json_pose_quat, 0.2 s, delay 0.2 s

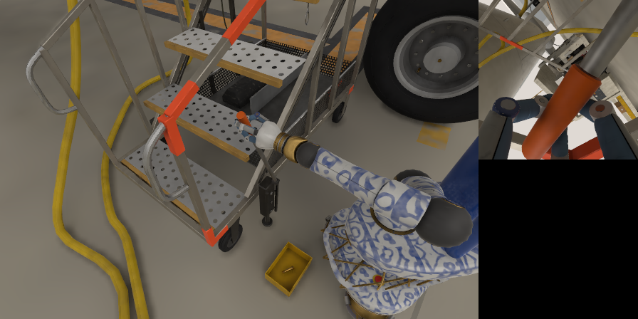R 575 -216 926, 72 -70 1, 66 67 -33, 0, tips 0 -9 142, 5 4 145, -4 5 145. Camera 592 447 1483, 0 -67 -74, -99 9 -8
{"arm": {"position": [0.575, -0.216, 0.926], "rotation": [0.602, 0.151, 0.688, -0.375], "gripper": 0.000, "thumb": [0.000, -0.009, 0.142], "index": [0.005, 0.004, 0.145], "middle": [-0.004, 0.005, 0.145]}}

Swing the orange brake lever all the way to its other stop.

{"arm": {"position": [0.499, -0.289, 0.951], "rotation": [0.633, 0.223, 0.670, -0.316], "gripper": 0.033, "thumb": [0.000, 0.012, 0.128], "index": [-0.027, -0.015, 0.113], "middle": [0.028, -0.016, 0.113]}}
